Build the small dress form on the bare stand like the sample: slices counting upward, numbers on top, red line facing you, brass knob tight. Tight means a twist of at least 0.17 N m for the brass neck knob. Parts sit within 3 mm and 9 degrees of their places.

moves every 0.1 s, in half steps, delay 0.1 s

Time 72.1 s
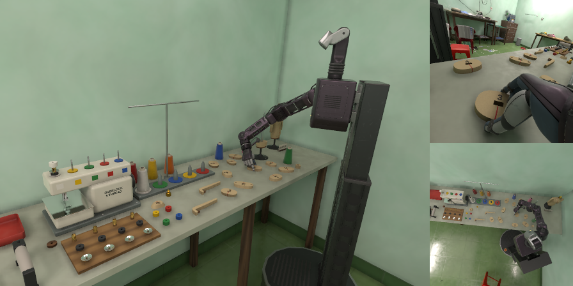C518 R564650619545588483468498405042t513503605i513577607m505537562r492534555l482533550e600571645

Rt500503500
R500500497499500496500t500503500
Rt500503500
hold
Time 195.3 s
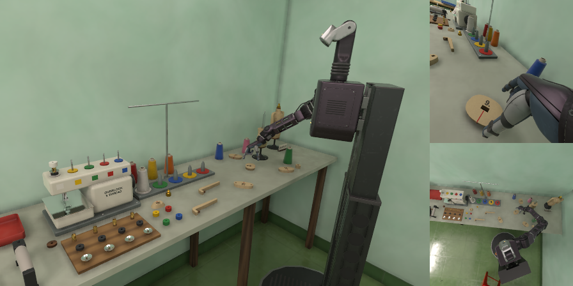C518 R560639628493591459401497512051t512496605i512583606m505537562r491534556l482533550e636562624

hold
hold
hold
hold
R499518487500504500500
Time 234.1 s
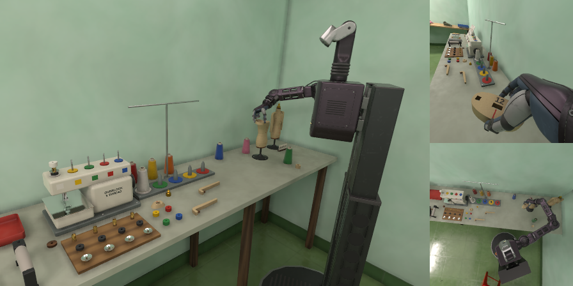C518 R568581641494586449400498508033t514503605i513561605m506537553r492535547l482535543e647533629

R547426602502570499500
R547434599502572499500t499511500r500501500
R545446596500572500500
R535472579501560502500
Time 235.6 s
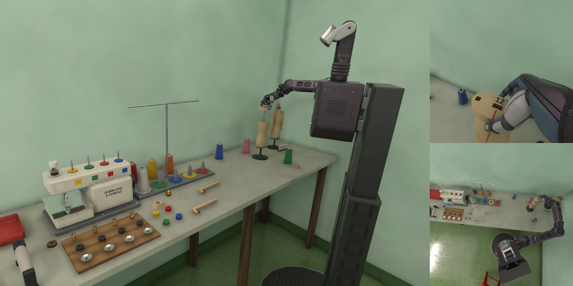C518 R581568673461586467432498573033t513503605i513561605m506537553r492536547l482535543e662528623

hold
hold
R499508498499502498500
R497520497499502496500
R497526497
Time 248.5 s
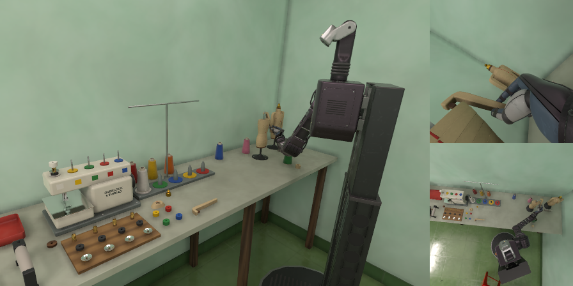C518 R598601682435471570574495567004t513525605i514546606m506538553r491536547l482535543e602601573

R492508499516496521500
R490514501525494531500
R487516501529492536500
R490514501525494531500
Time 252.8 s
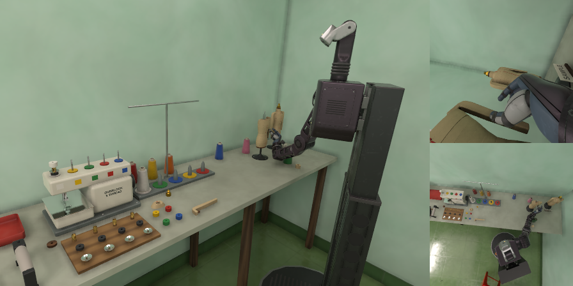C518 R600606681445436554570501571013t513520604i513556605m506536558r491534552l482533547e623598591

R502490499
Rm500500502r500500502l500500501
R499498498r500500502l500500501
R499500493500498500500t500493500i500507500l500500501
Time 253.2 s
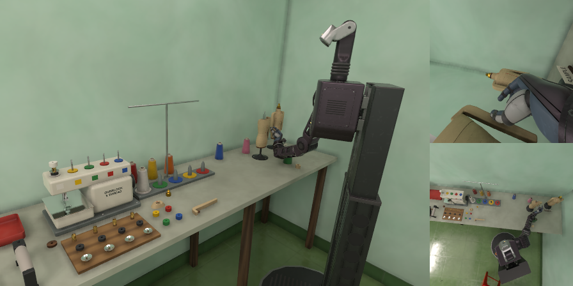C518 R601604681445436554570501571011t513522604i513556605m506536561r492534554l482533548e625600588

R491502471493492492500t500492500i500508500m499501501l500500501
R481506445485486483500r500500501l500500501
R473508420479478473500
R471508406474470464500l501500501
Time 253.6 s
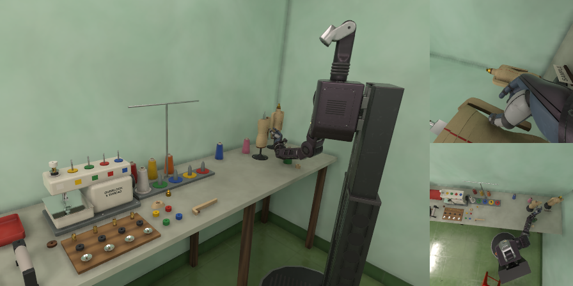C518 R598605674437444555565501576022t513515604i513564605m505536562r492534555l482533549e630603580

R469510395472464456500
R466510389471460451500
R462510390474458449500
R459508392478456445500
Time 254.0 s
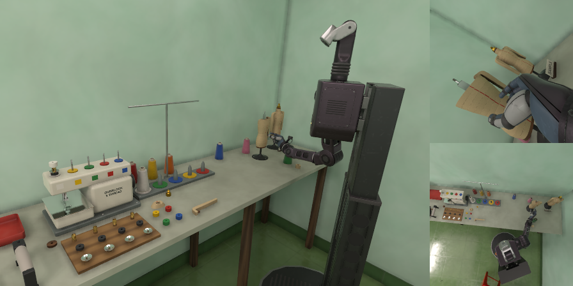C518 R591608653413478544545501589023t513515604i513564605m505536562r492534556l482533550e646605559

R456506398484456445500
R453504401487454445500
R447500406492452446500
R442496413495450446500
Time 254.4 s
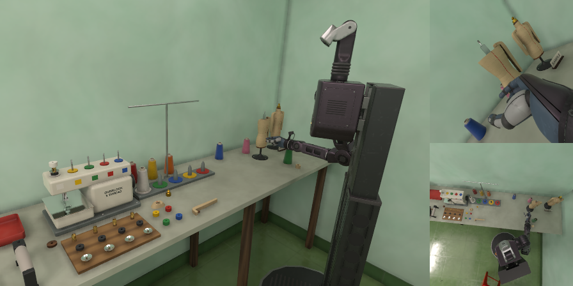C518 R582611632403517516517500599023t513515604i513564605m505536562r492534556l482533550e661600550

R437492417499448448500e540478566
R432488419503446449500e527480588
R428486425509444452500
R425482427513442454500
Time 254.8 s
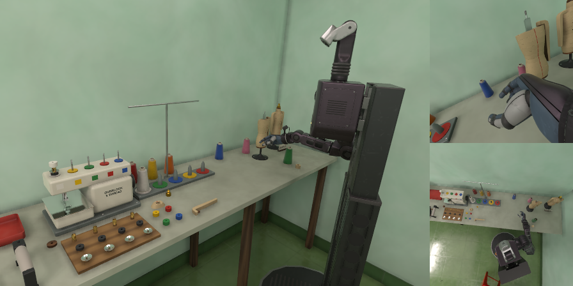C518 R570610614415550484482500598023t513515604i513564605m505536562r492534556l482533550e668596559

R422480430518442457500
R418478434521442460500
R415476434524442463500
R412476433526440466500
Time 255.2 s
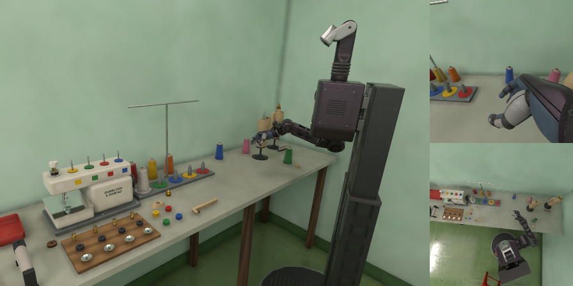C518 R556608599444574464445500584023t513515604i513564605m505536562r492534556l482533550e661595582

R409478423529442469500e364482593
R406484415532446472500e350470584
R415492415528458478500e358462563
R428502425524470485500e379466538
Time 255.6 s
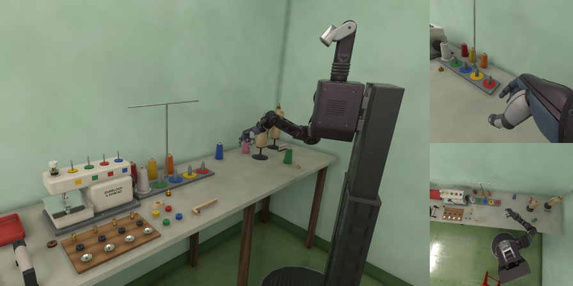C518 R540605582475590465418500557023t513515604i513564605m505536562r492534556l482533550e635592601

R439508428519480488500e397478510
R445514426516486491500e400470508
R448518423513492494500e397454513
R451524423512498495500e393440514
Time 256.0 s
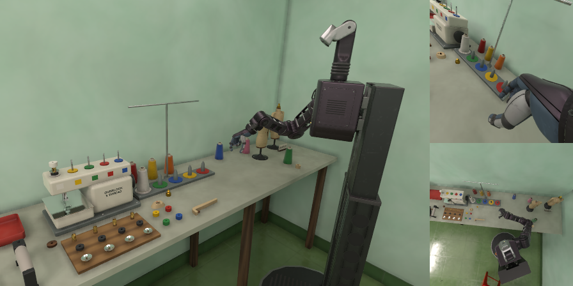C518 R528607568487596474411500546023t513515604i513564605m505536562r492534556l482533550e612586605

R454530421507504496500e385432503
R457536415506510498500e378426482
R461546407503516497500e371424456
R461554401503522497500e373432425
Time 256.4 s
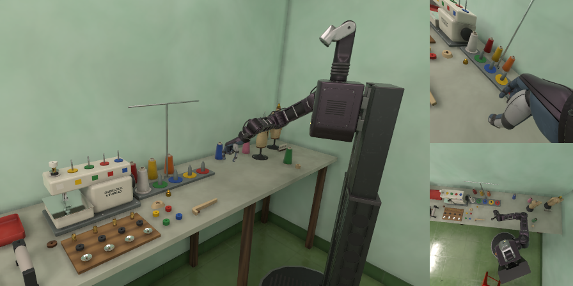C518 R519614552488597480413500550023t513515604i513564605m505536562r492534556l482533550e589573605

R458560398503526497500e383450395
R459564395502528499500e406480369
R457568394502528499500e440514359
R460568397500526500500e477546358
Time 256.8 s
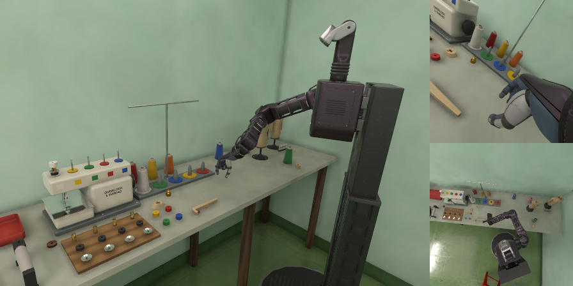C518 R510627532486598484423500564023t513515604i513564605m505536562r492534556l482533550e566563585

R469566416500520500500e504562374
R480556443500514500500e520558405
R492536473e519536446
Re511518479
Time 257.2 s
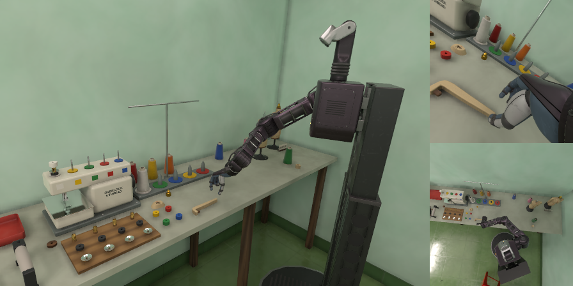C518 R504639517485598486432500574023t513515604i513564605m505536562r492534556l482533550e564573560

hold
hold
hold
hold
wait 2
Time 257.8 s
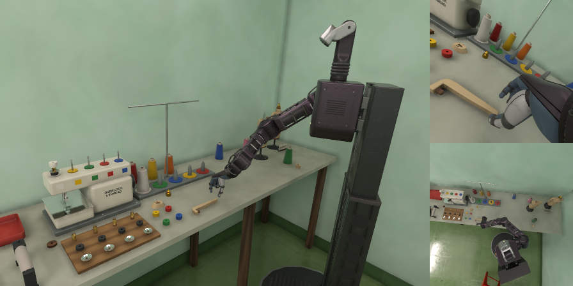C518 R504640517485598486432500574023t513515604i513564605m505536562r492534556l482533550e565575557

R502502499
hold
R502500499
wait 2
R497518497t500505500i500495500
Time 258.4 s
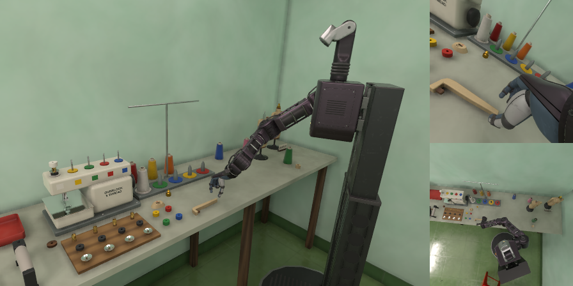C518 R504640516485598486432500574023t513515604i513564605m505536562r492534556l482533550e565575557

R493536495e517524474
R495542494i500495500e523530466
R498536494t500504500i500495500e522526467
R497526497i500495500e513514475
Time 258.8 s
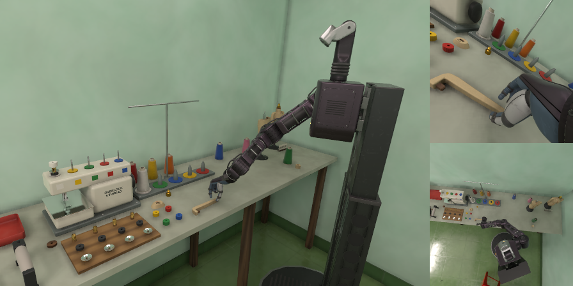C518 R503647516485598486432500574015t513520604i513558605m505536562r492534556l482533550e569580552

R497518497t500504500i500495500
R499510498t500504500i500495500
R500504497498500501500t500504500i500495500
R502500499497498503500t500504500i500494500
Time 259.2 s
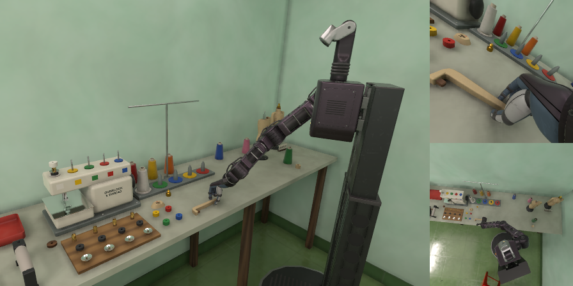C518 R502650516485598486432500574008t513524604i513553606m505536562r492534556l482533550e570581549

R502498499498498504500t500504500i501494500
R503498500498500504500t500504500i501494500
Rt500503499i501496498
R500500500497500503500t501511496i502488495m500500498r500500498l500500499
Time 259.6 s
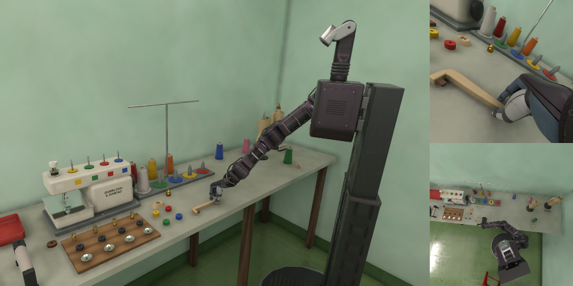C518 R503649515483597484432500573004t513526605i514549606m505536562r492534556l482533550e570581550

R500500500497500503500t502518493i503482491m501500497l500500498
Rt502521492i503480491r500500497
Rm500500497l501500498
Rr500500498l501500498
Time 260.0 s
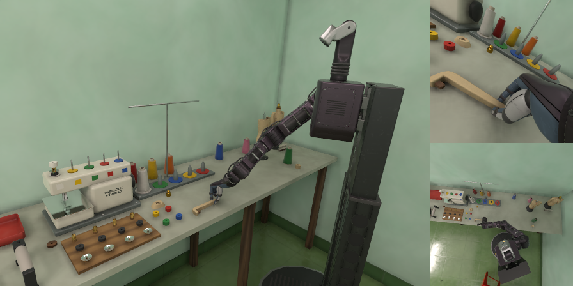C518 R502649515481597483432500573002t513528604i514547605m506537559r492534553l482533548e570582552

Rm500500497r500500498
Rr500500498l500500498
R502482499t502515495i502485494m500500497r500500498l500500498
R502452499t502511497i502489496r500500498
